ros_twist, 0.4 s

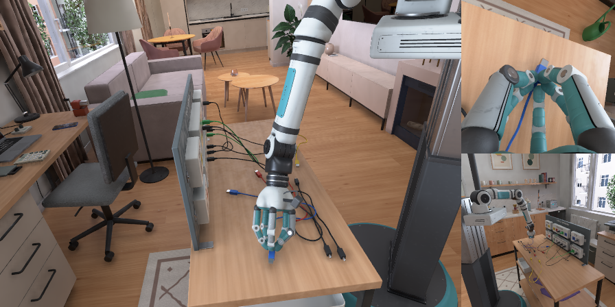R 302 608 848, -13 60 -79, 98 -3 -18, 9, tips 0 -13 145, 13 -5 144, 7 9 145, -7 12 146, -13 -6 145. Base. Camera 108 1088 1410, 45 -75 -48, -88 -47 -9

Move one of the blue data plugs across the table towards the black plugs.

twist: {linear: {x: -0.050, y: 0.007, z: -0.056}, angular: {x: 0.01, y: 0.01, z: 0.32}}
gripper: {position: 0.006}
thumb: {thumb_x: 0.000, thumb_y: 0.000, thumb_z: 0.000}
index: {index_x: 0.000, index_y: 0.000, index_z: 0.000}
middle: {middle_x: 0.000, middle_y: 0.000, middle_z: 0.000}
ring: {ring_x: 0.000, ring_y: 0.000, ring_z: 0.000}
little: {little_x: 0.000, little_y: 0.000, little_z: 0.000}
cmd_vel: {linear: {x: 0.000, y: 0.000}, angular: {z: 0.000}}
